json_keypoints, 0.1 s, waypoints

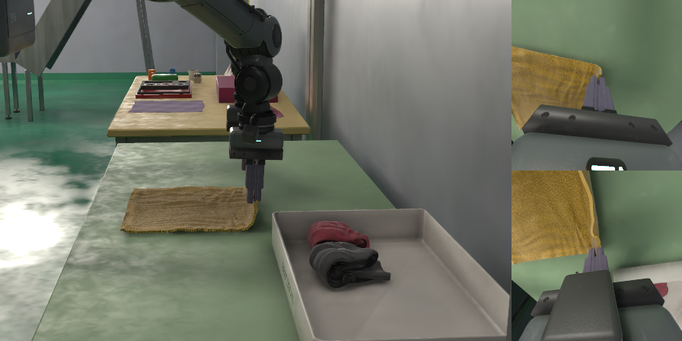R 517 -139 864, -4 0 -100, 100 0 -4, 2. L 518 112 864, -4 0 -100, 100 0 -4, 2. Base. Camera 438 -1554 1260, 6 97 -24, 100 -6 0
{"right": {"points": [521.9, -138.9, 983.8, 505.8, -138.6, 864.4, 528.3, -138.7, 863.5]}, "left": {"points": [522.7, 111.4, 984.1, 529.0, 111.8, 863.7, 506.5, 111.9, 864.6]}, "base": [0.0, 0.0, 0.000]}

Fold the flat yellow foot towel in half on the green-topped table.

{"right": {"points": [465.7, -135.5, 1013.9, 457.1, -135.7, 893.8, 477.1, -135.8, 894.0]}, "left": {"points": [456.2, 115.4, 1014.2, 467.9, 115.2, 894.3, 447.9, 115.3, 894.0]}, "base": [0.0, -0.1, 0.000]}
